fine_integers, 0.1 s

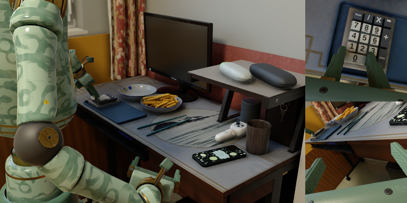R 317 -267 47, 50 86 -10, 82 -51 -27, 110. L 304 419 53, 50 13 -86, 25 -97 0, 34. Base. Camera -30 -1086 579, 36 87 -35, 92 -38 -1
31713,-26703,4742,-17281,-6989,-13365,11000,30436,41915,5275,-29363,-3755,-8163,3395,0,0,0

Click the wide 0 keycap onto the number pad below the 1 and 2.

31696,-26719,4743,-17277,-6990,-13368,11000,30444,41905,4971,-29366,-3750,-8172,0,0,2,2
